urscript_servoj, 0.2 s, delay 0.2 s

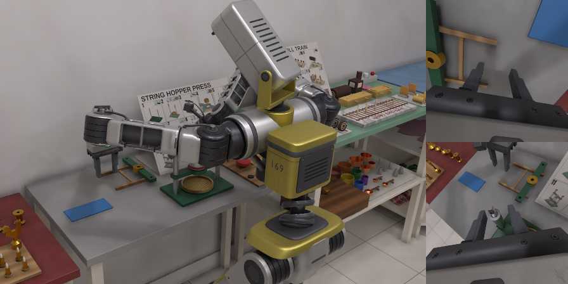R joints 111 0 -104 123 -133 63 98, 327 151 171, 53 53 -67, 71 -71 0, 42. L joints 96 46 -111 78 98 -75 30, 521 297 59, 0 0 -100, 0 100 0, 50. Torso joints 326. Base. Camera -841 935 854, 71 -57 -42, -62 -79 3
servoj([1.9316, -0.0069, -1.8213, 2.1546, -2.3174, 1.1060, 1.7071]) # right
rq_move(158) # right
servoj([1.6832, 0.8001, -1.9297, 1.3657, 1.7091, -1.3144, 0.5310]) # left
rq_move(139) # left
set_torso([0.326])
set_base([0.000, 0.000, 0.0000])

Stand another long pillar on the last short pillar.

servoj([1.9670, 0.0285, -1.7813, 2.2135, -2.2729, 1.1299, 1.7081]) # right
servoj([1.6873, 0.7579, -1.9362, 1.3635, 1.7169, -1.3097, 0.5682]) # left
rq_move(63) # left
set_base([0.000, 0.000, 0.0004])
